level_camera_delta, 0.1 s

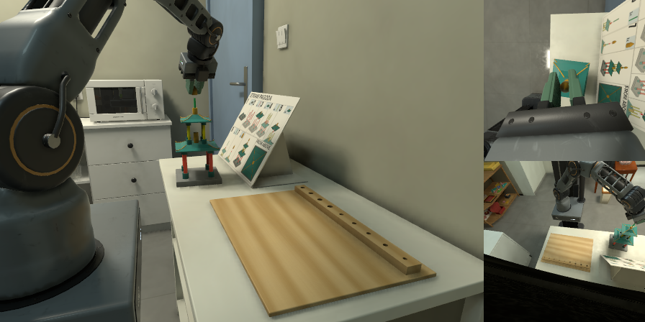R -147 27 943, -28 80 53, 88 -1 48, 17. Base. Camera 320, 0 27 96, 100 0 0

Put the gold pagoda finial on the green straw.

R499503499500500500483 B500500500
